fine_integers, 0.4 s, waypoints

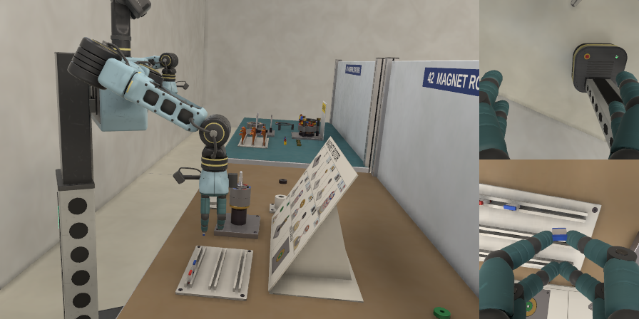R 147 -610 940, 0 -1 -100, 35 94 0, 10, tips 19 -12 130, 19 14 131, -19 5 128, -19 -5 128. L 309 350 1076, 0 0 -100, 0 -100 0, 112, tips 19 66 131, 19 -66 131, -19 -66 131, -19 66 131. Base. Camera -196 -1451 1314, 42 88 -23, 91 -42 5
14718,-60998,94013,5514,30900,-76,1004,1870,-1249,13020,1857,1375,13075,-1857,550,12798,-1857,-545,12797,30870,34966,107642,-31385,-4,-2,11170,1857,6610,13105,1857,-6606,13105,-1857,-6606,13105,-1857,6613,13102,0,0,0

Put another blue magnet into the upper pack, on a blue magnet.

24174,-50668,104477,-2965,31296,38,0,1870,217,12446,1857,-921,11976,-1857,-822,12088,-1857,826,12087,30896,34994,107629,-31403,-3,16,11170,1857,6610,13105,1857,-6606,13105,-1857,-6606,13105,-1857,6613,13102,-2,-2,0
